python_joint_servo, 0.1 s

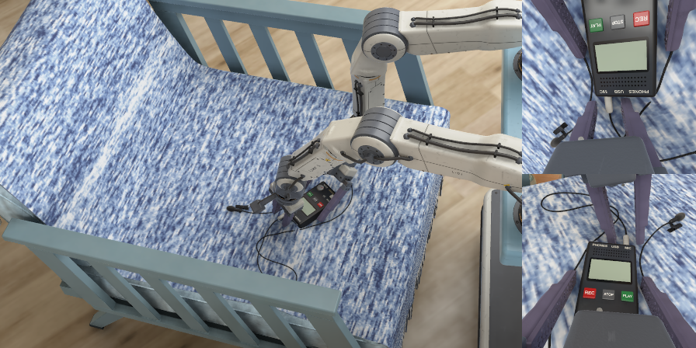R joints -2 88 93 -44 -50 0, 772 -39 416, 53 55 -65, 72 -69 0, 80. L joints -16 86 58 14 22 -131, 838 1 418, 21 -15 -97, -68 68 -26, 29. Torso joints 486. Camera 521 1092 2163, 18 -56 -81, -98 -16 -10
right.servo_j([-0.032, 1.528, 1.619, -0.770, -0.873, -0.008])
right.gripper.move(0.080)
left.servo_j([-0.281, 1.509, 1.018, 0.247, 0.376, -2.288])
left.gripper.move(0.029)
torso.move(0.486)

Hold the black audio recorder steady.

right.servo_j([0.000, 1.420, 1.767, -0.778, -0.902, -0.046])
left.servo_j([-0.277, 1.388, 1.167, 0.269, 0.350, -2.314])
left.gripper.move(0.062)
